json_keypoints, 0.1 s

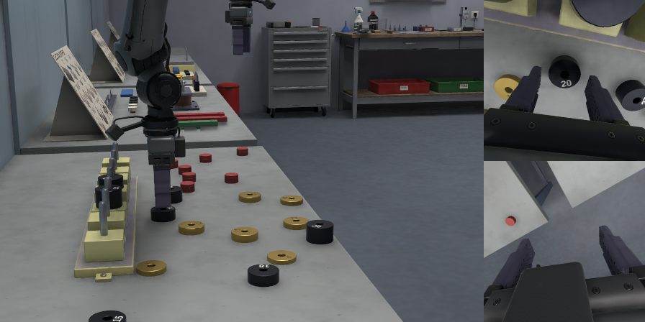R 348 -535 272, 0 0 -100, 0 -100 0, 94. L 345 258 46, 0 0 -100, 33 -94 0, 62. Base. Camera -71 1508 415, 20 -95 -22, -98 -20 -1
{"right": {"points": [348.4, -535.1, 391.7, 348.4, -478.1, 271.7, 348.4, -592.1, 271.7]}, "left": {"points": [345.2, 257.4, 166.1, 359.1, 218.9, 46.1, 331.6, 296.4, 46.2]}, "base": [0.0, 0.0, 0.000]}

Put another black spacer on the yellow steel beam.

{"right": {"points": [348.2, -535.4, 391.6, 348.2, -478.4, 271.6, 348.2, -592.4, 271.6]}, "left": {"points": [345.2, 257.0, 162.6, 359.2, 218.3, 42.7, 331.7, 295.8, 42.6]}, "base": [0.0, 0.1, 0.000]}
